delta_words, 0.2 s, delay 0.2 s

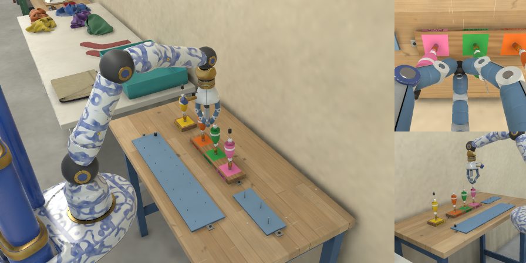R 1 756 1161, 0 100 0, 6 0 100, 7, tips 0 -13 146, 10 5 147, -10 6 146. Base. Camera 979, -3 57 82, 100 5 0

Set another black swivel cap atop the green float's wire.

R right 26 up 19 away 58 ccw 3 close 7t500511494i486492492m513492492 B500500500
